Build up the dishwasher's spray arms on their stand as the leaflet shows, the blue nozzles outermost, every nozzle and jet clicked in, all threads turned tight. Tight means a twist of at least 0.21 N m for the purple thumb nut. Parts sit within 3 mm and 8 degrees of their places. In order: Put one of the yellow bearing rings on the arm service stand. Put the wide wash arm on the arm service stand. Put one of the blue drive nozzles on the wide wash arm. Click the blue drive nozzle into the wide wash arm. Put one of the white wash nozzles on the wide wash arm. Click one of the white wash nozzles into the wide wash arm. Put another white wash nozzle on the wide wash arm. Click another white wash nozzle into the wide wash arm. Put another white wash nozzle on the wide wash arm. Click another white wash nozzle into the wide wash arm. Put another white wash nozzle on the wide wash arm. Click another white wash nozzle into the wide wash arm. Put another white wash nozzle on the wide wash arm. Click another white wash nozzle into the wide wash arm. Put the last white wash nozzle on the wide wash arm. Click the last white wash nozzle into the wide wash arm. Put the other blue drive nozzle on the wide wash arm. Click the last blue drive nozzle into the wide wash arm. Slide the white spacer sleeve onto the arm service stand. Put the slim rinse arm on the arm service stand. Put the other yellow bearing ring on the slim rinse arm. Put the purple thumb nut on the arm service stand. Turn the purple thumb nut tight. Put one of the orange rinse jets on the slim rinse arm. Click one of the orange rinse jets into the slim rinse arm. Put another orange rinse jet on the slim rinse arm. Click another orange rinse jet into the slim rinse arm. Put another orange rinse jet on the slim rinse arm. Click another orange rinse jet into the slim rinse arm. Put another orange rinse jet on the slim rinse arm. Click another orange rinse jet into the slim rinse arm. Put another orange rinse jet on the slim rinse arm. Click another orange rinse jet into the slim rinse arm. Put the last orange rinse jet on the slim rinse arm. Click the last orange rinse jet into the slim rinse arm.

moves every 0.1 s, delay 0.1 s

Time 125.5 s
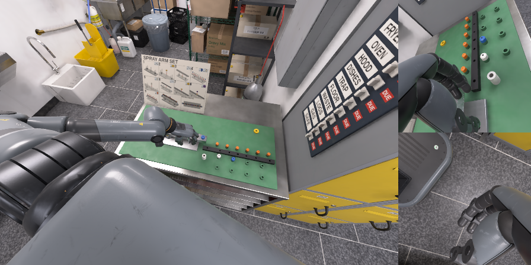C558 R570728179460562433532578554031t517523624i526571625m506571624r485571621e541609165 L493654331501600500401501488039t516481624i526426625m506426625r487460566e394570294 E531557

L542514493499518500500
L542513493500518500500
L542513492500518500500
L542514492500517500500
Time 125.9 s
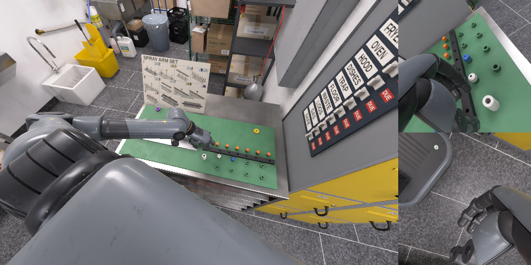C558 R570728179460562433532578554031t517523624i526571625m506571624r485571621e541609165 L511660328501600500401501515039t516481624i526426625m506426625r487460566e408584305 E531557

L540513492500516500500
L536511492500515500500
L527508495500512500500
L518506497501508500500
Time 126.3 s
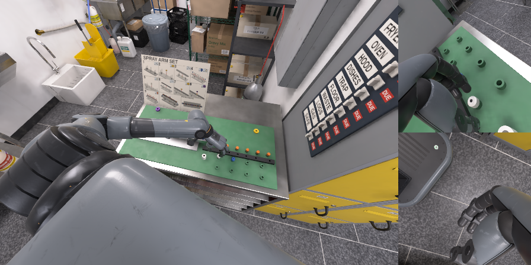C558 R570728179460562433532578554031t517523624i526571625m506571624r485571621e541609165 L526665325500600500407500537039t516481624i526426625m506426625r487460566e423592312 E531557

L508503498
hold
hold
hold
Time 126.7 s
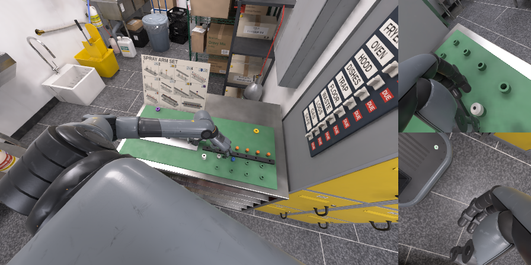C558 R570728179460562433532578554031t517523624i526571625m506571624r485571621e541609165 L529666324500600500408500540039t516481624i526426625m506426625r487460566e425593312 E531557

hold
L501507500t500493500i499507500m500506500
L502515499t500487500i499512500m500512500
L502518499t500487500i499513500m500512500
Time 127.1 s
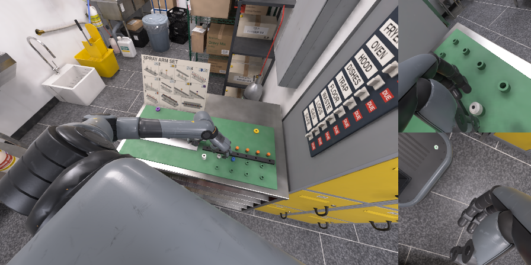C558 R570728179460562433532578554031t517523624i526571625m506571624r485571621e541609165 L529669324500600500408500540027t516475624i525432625m506431625r487460566e426594312 E531557

L501516500t501495499i500503499m500502499
L500510500t502486496i499508497m500507497r500500498
Lt501497499i500504499m500502499r500500501
L500501500t501488496i499509498m500507498r500500499
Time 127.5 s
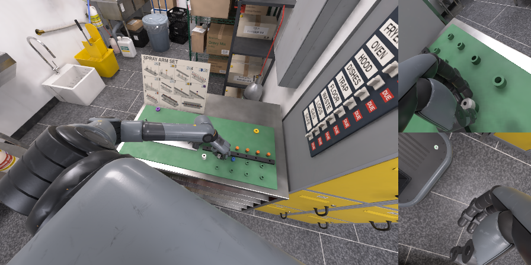C558 R570728179460562433532578554031t517523624i526571625m506571624r485571621e541609165 L529674324500600500408500539013t517468623i525438624m506439623r487460566e428596311 E531557

Lt502477492i499514496m500510497r500500497
Lt504471488i499517494m500512495r500500497
Lt504473489i499516494r500500497
L500501500t504475490i499514495m500509496r500500497
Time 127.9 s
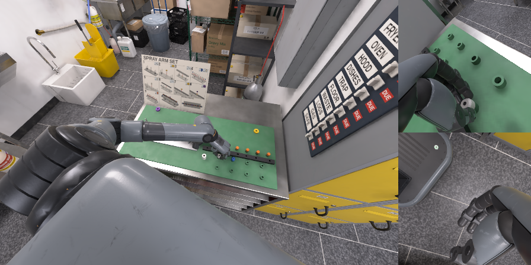C558 R570728179460562433532578554031t517523624i526571625m506571624r485571621e541609165 L529674324500600500408500539010t516467623i525439625m506441623r487460563e428596311 E531557

Lt503478492i499513496m500508497
Lt503481493i499511496m500507497r500500497
L500500500t503484495i499510497m500506498r500499497
L500493500t502486496i499509497m500505498
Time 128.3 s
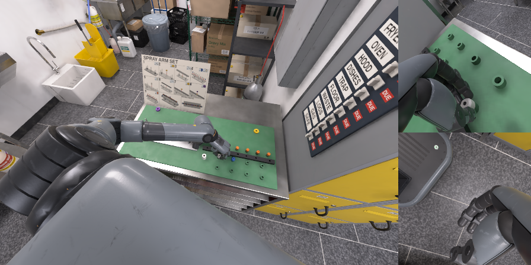C558 R570728179460562433532578554031t517523624i526571625m506571624r485571621e541609165 L529673324500600500408500539011t516467623i525439625m506440624r487459559e428596311 E531557

L499483500t502488496i499508497m500504498r500499498
L495471501500498500500t502489497i499508498r500499498
L488465502500495500500t502490497m500503499
L477472505500489500500t502489497r500499499
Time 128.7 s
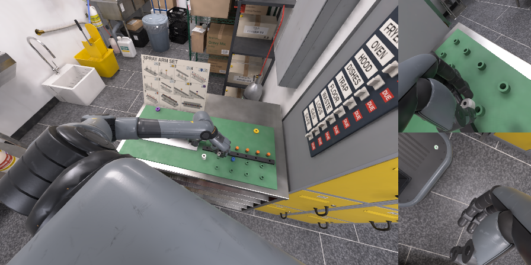C558 R570728179460562433532578554031t517523624i526571625m506571624r485571621e541609165 L527662324500600500407500536012t517468623i525439625m506440624r487458557e422591312 E531557

L468483507499485500500i499508497
L462491507499482500500m500504498
L460493508500481500500t502490497
L460494508500481500500e467480475
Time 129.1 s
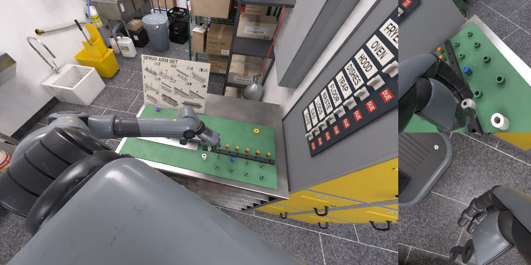C558 R570728179460562433532578554031t517523624i526571625m506571624r485571621e541609165 L511657328500600500401500511012t517468623i525439625m506440624r486457556e407583304 E531557

L460495508500482500500t502488497
L460495507500481500500t502487496i499509497
L460494508500481501500t502486495m500504498
L460495508500481501500
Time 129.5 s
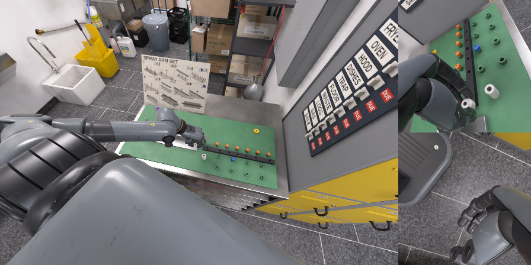C558 R570728179460562433532578554031t517523624i526571625m506571624r485571621e541609165 L494654331500600500401500483011t517467623i525439625m506440624r486457556e395572294 E531557

L460495508500481500500t502486496
L460495508500481500500t502485495i499510497m500505498
L460495508501481501500t502483495i499511497m500506498e486490465
L460495510501481501500e489495463
